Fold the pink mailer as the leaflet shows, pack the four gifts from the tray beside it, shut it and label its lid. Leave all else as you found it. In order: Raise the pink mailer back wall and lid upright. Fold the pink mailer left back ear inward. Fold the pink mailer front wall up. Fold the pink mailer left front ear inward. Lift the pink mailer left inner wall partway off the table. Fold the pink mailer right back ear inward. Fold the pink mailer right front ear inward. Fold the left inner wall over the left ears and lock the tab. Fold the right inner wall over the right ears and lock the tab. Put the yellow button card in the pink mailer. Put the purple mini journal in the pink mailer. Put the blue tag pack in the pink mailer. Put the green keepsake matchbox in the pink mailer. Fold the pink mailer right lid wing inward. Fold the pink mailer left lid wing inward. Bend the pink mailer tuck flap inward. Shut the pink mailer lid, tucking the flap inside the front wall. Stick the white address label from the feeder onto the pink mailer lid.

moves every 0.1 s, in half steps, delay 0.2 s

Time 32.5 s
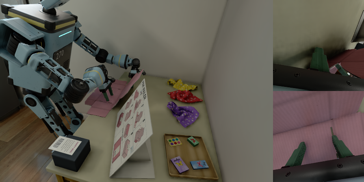C530 R463661489529595494477501403068e434603417 L502657534490571430484429431000e430613586

R500534500 L485492503500498500500
L474480507500498498500
L468474508503498494500
L467472504503496494500
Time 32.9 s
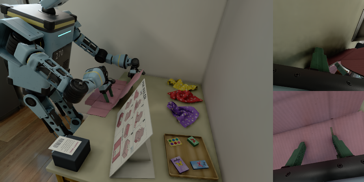C530 R463661489530595492476499403068e434603418 L499655535491571430484429431000e426616589

L466474498503494493500
L467476494504492491500
L466482486502490490500
L468486478500490490500
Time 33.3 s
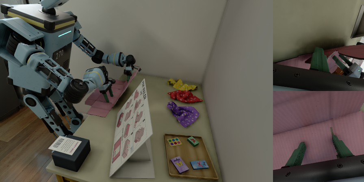C530 R463661489530595492476499403068e434603418 L491650535498573431483432429000e416621596

L472490466500492490500
L479496461504494491500
L485502459508494491500
L490510455510496492500
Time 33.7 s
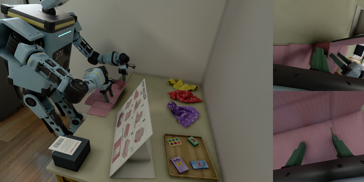C530 R463661489530595492476499403068e434603418 L483647530509573432482434427000e408625597

L496516455514498492500
L504522456518498493500
L513528462522498492500
L518530469523500494500
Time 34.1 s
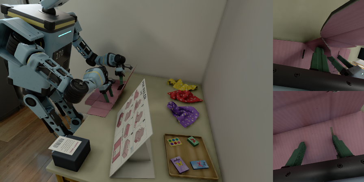C530 R463661489530595492476499403068e434603418 L481649520516578439481442421000e408627592

L514518482515500497500
L507506495506500499500
hold
hold
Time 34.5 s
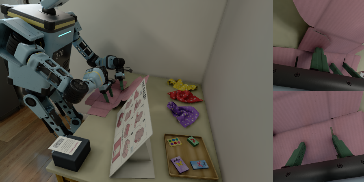C530 R463661489530595492476499403068e434603418 L483653515520584450479454414000e411627588

hold
L504504499
L506506499
hold
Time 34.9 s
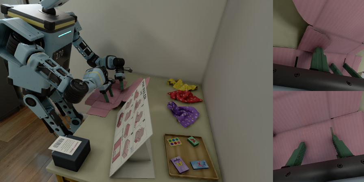C530 R463661489530595492476499403068e434603418 L483653515520584450479454414000e411627588

hold
hold
L506502501
R502534502 L507502503 B499499500
R506534503 L511502506 B497498500
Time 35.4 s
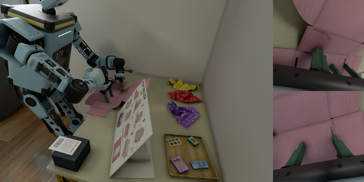C530 R463661489530595492476499403068e434603418 L483654515520584450479454414000e412627588

R509534506 L513502507 B496497500
R511534508 L515502509 B495496500
R514534511 L517502509 B493495500
R518534512 L520502512 B492494500
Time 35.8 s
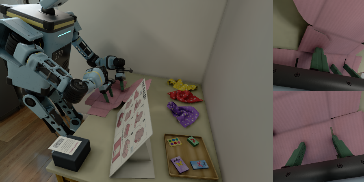C530 R463661489530595492476499403068e433603418 L484654515520584450479454414000e411626587

R520534514 L522502514 B491493500
R522534514 L524502515 B490492500
R523534517 L526504515 B489491500
R525534517e503502519 L525502517 B488491500
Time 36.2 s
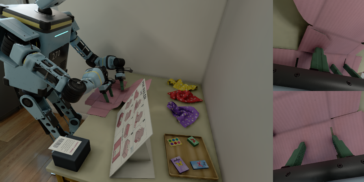C530 R463661489530595492476499403068e430602419 L484654515520584450479454414000e409625584

R527534517 L527502517 B488491500
R527534517 L529502518 B488491500
R527534519 L531504518 B487490500
R529534520 L531504518 B487490500
